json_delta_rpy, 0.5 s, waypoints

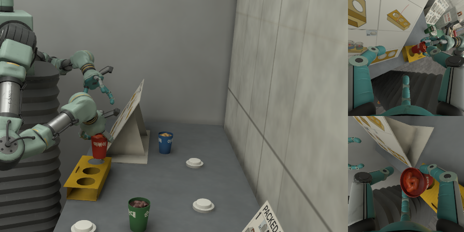R 322 -196 159, 43 64 -64, -36 -53 -77, 66, tips 0 -38 146, 38 20 146, -38 20 147. L 384 23 229, 13 -81 -57, -4 -58 81, 98, tips 0 57 147, 49 -28 147, -49 -28 147. Base. Camera -74 -1619 683, 42 86 -29, 91 -42 6

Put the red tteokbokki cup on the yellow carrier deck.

{"right": {"position": {"x": -13.1, "y": 9.1, "z": -6.1}, "rotation": {"roll": 0.1, "pitch": 0.4, "yaw": 0.7}, "grip": 0.36, "thumb": {"thumb_x": 0.0, "thumb_y": 0.2, "thumb_z": -0.1}, "index": {"index_x": -7.4, "index_y": -2.0, "index_z": -0.9}, "middle": {"middle_x": 7.6, "middle_y": -2.3, "middle_z": -1.0}}, "left": {"position": {"x": 0.3, "y": -0.5, "z": 0.0}, "rotation": {"roll": 0.1, "pitch": 0.3, "yaw": 0.5}, "thumb": {"thumb_x": 0.0, "thumb_y": -0.3, "thumb_z": 0.1}, "index": {"index_x": 0.7, "index_y": -0.8, "index_z": 0.1}, "middle": {"middle_x": 0.0, "middle_y": 0.2, "middle_z": -0.1}}, "base": {"forward": -0.4, "left": -0.3, "turn_left": 0.0}}
